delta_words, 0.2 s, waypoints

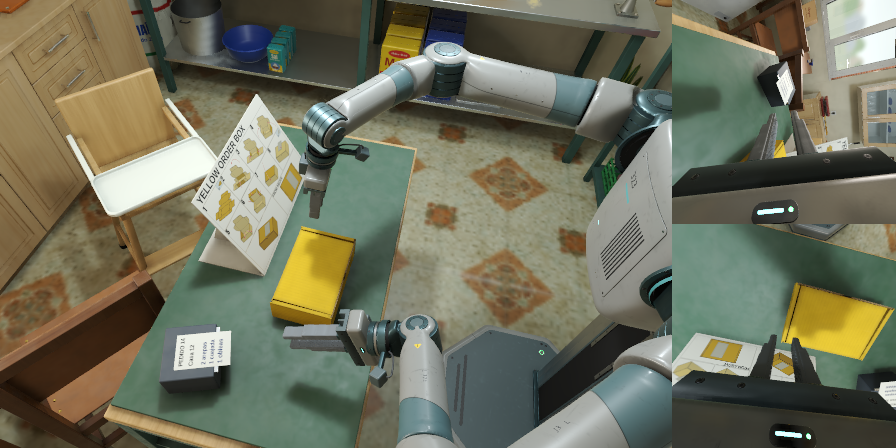R -29 832 698, -8 100 3, -18 1 -98, 28. L -67 861 376, -92 36 16, -34 -93 15, 26. Base. Camera 1004, 2 79 61, 100 -2 0

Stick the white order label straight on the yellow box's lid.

R left 5 up 3 away 7 cw 5 tipleft 1 L left 10 down 3 near 4 tipnear 16 cw 5 tipleft 2
